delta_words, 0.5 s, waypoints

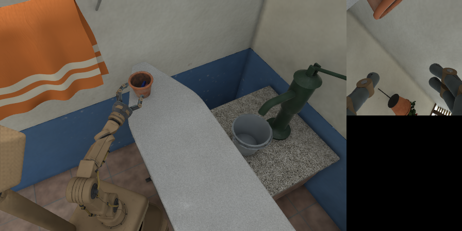R -181 735 643, 39 -6 92, -77 -57 28, 62, tips 0 -39 123, 10 37 123, -10 38 123. Camera 1791, -2 82 58, 100 3 0

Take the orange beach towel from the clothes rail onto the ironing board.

R left 62 up 30 near 45 tipnear 3 cw 13 tipright 38 open 1t500500500i500500500m500500500
